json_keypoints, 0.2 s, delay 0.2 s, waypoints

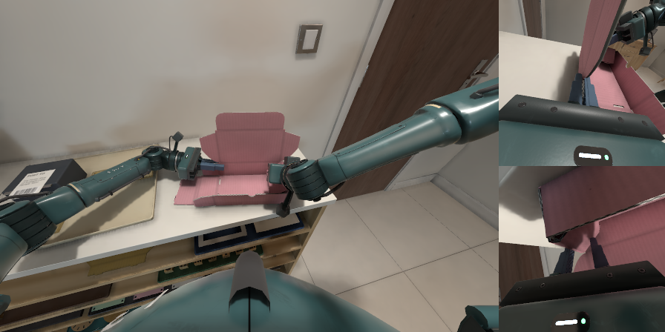R 483 -99 59, 75 3 -66, 4 99 9, 31. L 525 95 46, 0 -99 -15, -100 -1 2, 3. Base. Head 0 43. Camera 111 1 432, 73 0 -68, 0 -100 0
{"right": {"points": [393.0, -102.6, 138.2, 482.2, -124.0, 56.8, 484.2, -73.0, 61.6]}, "left": {"points": [525.1, 213.4, 64.0, 514.1, 94.7, 45.8, 536.7, 94.9, 45.4]}, "base": [0.0, 0.0, 0.000], "head": [0.000, 0.751]}

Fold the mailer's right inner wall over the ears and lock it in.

{"right": {"points": [396.9, -96.2, 115.0, 484.9, -119.6, 34.0, 485.8, -76.6, 33.9]}, "left": {"points": [525.5, 209.5, 59.6, 512.9, 91.4, 40.2, 532.9, 91.0, 39.7]}, "base": [-0.1, -0.1, 0.000], "head": [0.002, 0.751]}
